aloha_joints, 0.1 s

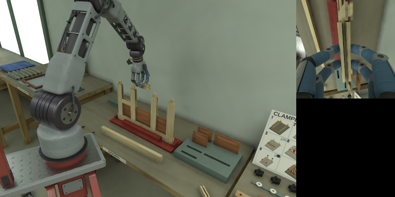R joints 54 31 102 -4 38 17, 501 -490 359, 6 -17 -98, 38 -91 18, 15, tips 19 -17 146, 18 14 145, -18 15 146, -18 -16 147. Torso joints 587. Base. Camera -582 21 872, 79 -41 -45, -45 -89 1
[0.937, 0.540, 1.773, -0.079, 0.659, 0.291, 0.12, 0.019, -0.017, 0.146, 0.018, 0.014, 0.145, -0.018, 0.015, 0.146, -0.018, -0.016, 0.147, 0.587, 0.000, 0.000, 0.000]

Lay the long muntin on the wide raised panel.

[0.946, 0.586, 1.708, -0.060, 0.671, 0.251, 0.00, 0.019, -0.007, 0.142, 0.018, 0.002, 0.141, -0.018, 0.000, 0.140, -0.018, 0.001, 0.140, 0.587, 0.000, 0.000, 0.000]
